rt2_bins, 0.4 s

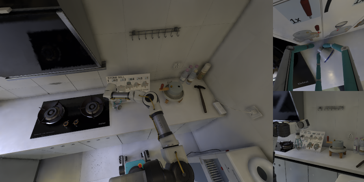R 650 98 17, -1 -1 -100, -77 -64 2, 38, tips 0 -25 199, 22 13 199, -22 13 200. Base. Camera 107 -16 1026, 56 -10 -82, -18 -98 0

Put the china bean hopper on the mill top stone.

0 120 120 162 147 104 125 156 128 115 128 139 134 128 117 134 128 128 128 128
